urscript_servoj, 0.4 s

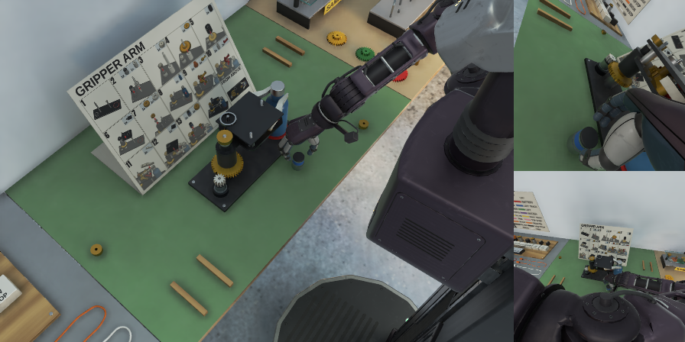R joints 52 67 -98 118 30 -28 34, 366 -174 56, 0 -1 -100, 70 71 -1, 40, tips 13 13 104, 20 66 105, 5 65 105, -8 34 56, -18 33 50. Torso joints 718. Base. Camera 71 415 1022, 31 -43 -85, -82 -58 0
servoj([0.9121, 1.1644, -1.7170, 2.0623, 0.5322, -0.4880, 0.5901])
rq_move(130)
set_thumb([0.013, 0.013, 0.104])
set_index([0.020, 0.066, 0.105])
set_middle([0.005, 0.065, 0.105])
set_ring([-0.008, 0.034, 0.056])
set_little([-0.018, 0.033, 0.050])
set_torso([0.718])
set_base([0.000, 0.000, 0.0000])

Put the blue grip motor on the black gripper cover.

servoj([0.8602, 1.1346, -1.7032, 2.0066, 0.4846, -0.4571, 0.6103])
rq_move(127)
set_middle([0.005, 0.066, 0.105])
set_ring([-0.008, 0.034, 0.055])
set_base([0.000, 0.000, -0.0003])
